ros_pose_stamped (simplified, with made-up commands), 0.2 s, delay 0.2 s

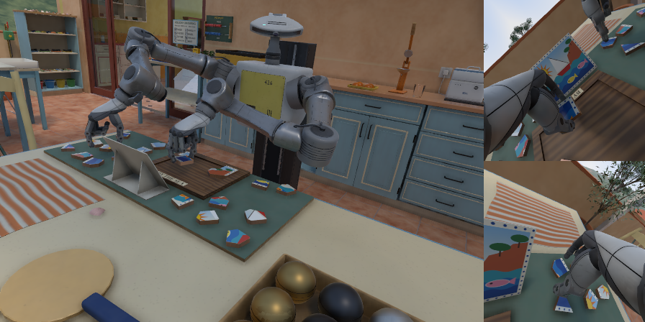R 729 -194 91, 1 0 -100, 82 -57 1, 41, tips 12 11 134, 16 90 135, 7 47 80, -11 43 71. L 615 35 78, 7 -2 -100, -98 21 -7, 30, tips 13 -16 134, 16 -76 135, 7 -48 67, -11 -47 60. Base. Camera 1250 690 444, -77 -52 -37, -58 81 8
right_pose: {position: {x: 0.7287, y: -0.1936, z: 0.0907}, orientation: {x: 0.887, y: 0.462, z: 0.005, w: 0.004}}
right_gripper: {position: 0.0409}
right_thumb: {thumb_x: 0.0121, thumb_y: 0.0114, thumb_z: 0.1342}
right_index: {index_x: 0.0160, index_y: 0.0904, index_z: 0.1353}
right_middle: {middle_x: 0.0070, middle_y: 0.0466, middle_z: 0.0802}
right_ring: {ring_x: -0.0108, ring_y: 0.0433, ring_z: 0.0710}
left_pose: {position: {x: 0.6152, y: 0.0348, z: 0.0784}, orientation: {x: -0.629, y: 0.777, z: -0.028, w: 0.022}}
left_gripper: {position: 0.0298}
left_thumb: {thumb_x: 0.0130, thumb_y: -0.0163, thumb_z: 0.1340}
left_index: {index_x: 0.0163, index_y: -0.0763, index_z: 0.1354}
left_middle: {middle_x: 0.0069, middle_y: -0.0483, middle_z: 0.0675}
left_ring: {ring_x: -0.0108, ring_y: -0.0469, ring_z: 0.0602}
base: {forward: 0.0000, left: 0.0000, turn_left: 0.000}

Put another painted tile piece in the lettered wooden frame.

right_pose: {position: {x: 0.7541, y: -0.2342, z: 0.0588}, orientation: {x: 0.944, y: 0.331, z: 0.003, w: 0.007}}
right_gripper: {position: 0.0411}
right_thumb: {thumb_x: 0.0123, thumb_y: 0.0117, thumb_z: 0.1342}
right_index: {index_x: 0.0162, index_y: 0.0900, index_z: 0.1355}
right_middle: {middle_x: 0.0070, middle_y: 0.0466, middle_z: 0.0803}
right_ring: {ring_x: -0.0112, ring_y: 0.0432, ring_z: 0.0704}
left_pose: {position: {x: 0.6264, y: -0.0449, z: 0.0678}, orientation: {x: -0.660, y: 0.750, z: -0.033, w: 0.030}}
left_gripper: {position: 0.0145}
left_thumb: {thumb_x: 0.0129, thumb_y: -0.0282, thumb_z: 0.1326}
left_index: {index_x: 0.0174, index_y: -0.0662, index_z: 0.1334}
left_middle: {middle_x: 0.0069, middle_y: -0.0483, middle_z: 0.0679}
left_ring: {ring_x: -0.0108, ring_y: -0.0462, ring_z: 0.0605}
